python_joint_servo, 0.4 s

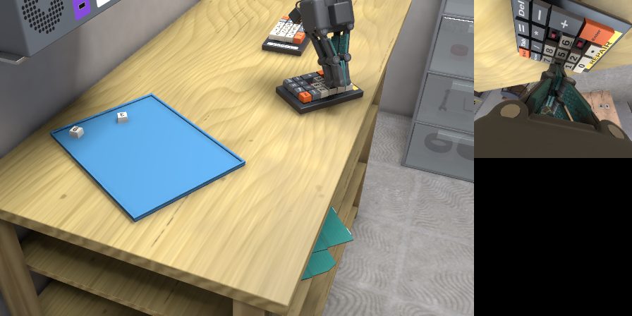R joints 152 52 -5 96 149 73 41, 584 -571 62, -30 35 -89, -76 -65 -1, 0. Torso joints 546. Camera 555 317 539, 19 -77 -61, -97 -25 1
arm.servo_j([2.647, 0.911, -0.096, 1.675, 2.597, 1.272, 0.709])
arm.gripper.move(0.000)
torso.move(0.546)

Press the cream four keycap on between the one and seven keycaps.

arm.servo_j([2.638, 0.939, -0.074, 1.674, 2.567, 1.276, 0.728])
